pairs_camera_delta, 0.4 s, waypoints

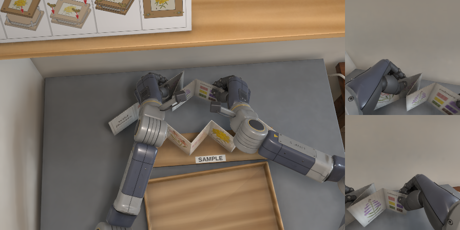R 126 -76 1213, -47 -8 88, 40 -91 13, 0, tips 15 40 123, 21 50 125, 2 49 124, -13 49 122, -28 49 109. L -21 -87 1214, 41 -12 90, 56 82 -14, 0, tips 15 -41 123, 21 -52 126, 4 -52 125, -12 -50 121, -28 -50 110. Base. Camera 1229, 0 -35 -94

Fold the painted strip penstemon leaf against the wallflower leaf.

R: position x=+23 y=-39 z=+16 rotation rx=-2.5 ry=-1.2 rz=+0.0 thumb thumb_x=+2 thumb_y=+32 thumb_z=-18 index index_x=-3 index_y=-23 index_z=-13 middle middle_x=+3 middle_y=-9 middle_z=-5 ring ring_x=+1 ring_y=-5 ring_z=-2 little little_x=+0 little_y=+0 little_z=+0 | L: position x=+2 y=+1 z=+0 rotation rx=+2.8 ry=-2.9 rz=-0.9 grip=+1 thumb thumb_x=+3 thumb_y=-34 thumb_z=-18 index index_x=-3 index_y=+28 index_z=-16 middle middle_x=+0 middle_y=+2 middle_z=-1 ring ring_x=+0 ring_y=+4 ring_z=-2 little little_x=+0 little_y=+0 little_z=+0 | base forward=+0 left=+0 turn_left=+0.0
